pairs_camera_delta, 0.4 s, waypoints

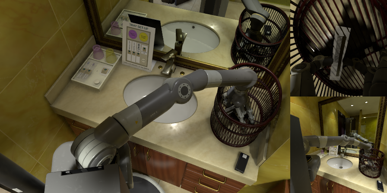R 489 73 1344, 6 59 80, 51 68 -54, 24, tips 0 -27 157, 30 121 160, 0 21 159, -30 121 160. Base. Camera 1184, -5 -57 -82

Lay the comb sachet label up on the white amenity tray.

position x=+0 y=-6 z=-9 grip=-4 thumb thumb_x=+0 thumb_y=+2 thumb_z=+0 index index_x=+0 index_y=-9 index_z=+7 middle middle_x=+0 middle_y=-2 middle_z=+0 ring ring_x=+0 ring_y=-8 ring_z=+6 | base forward=+0 left=+0 turn_left=+0.0
